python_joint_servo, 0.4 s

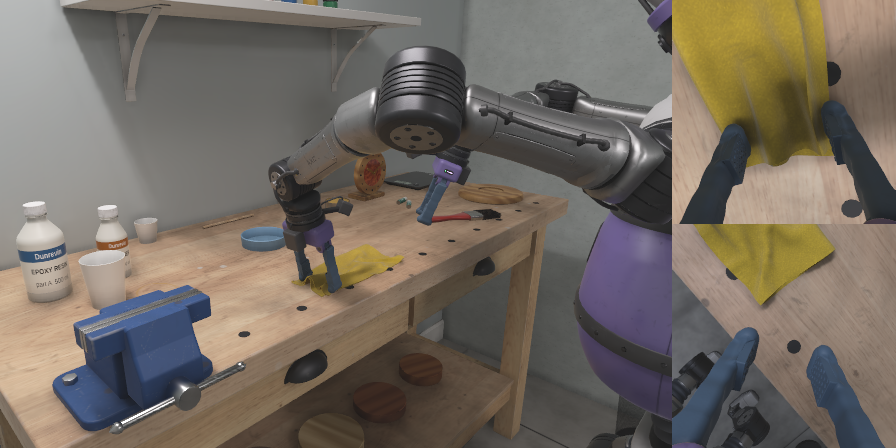R joints 99 -3 -93 85 -98 74 -127, 471 139 982, 29 21 -93, 60 -80 1, 42. L joints -59 128 34 83 132 -60 -81, 527 397 899, 1 -26 -97, -100 -3 0, 60. Torso joints 203. Camera -89 992 1273, 66 -69 -30, -72 -69 0
right.servo_j([1.726, -0.053, -1.630, 1.475, -1.703, 1.295, -2.224])
right.gripper.move(0.042)
left.servo_j([-1.032, 2.237, 0.589, 1.443, 2.298, -1.046, -1.409])
left.gripper.move(0.060)
torso.move(0.203)

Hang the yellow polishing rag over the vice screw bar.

right.servo_j([1.725, -0.055, -1.630, 1.471, -1.702, 1.296, -2.226])
left.servo_j([-1.038, 2.230, 0.587, 1.436, 2.294, -1.047, -1.421])
left.gripper.move(0.044)
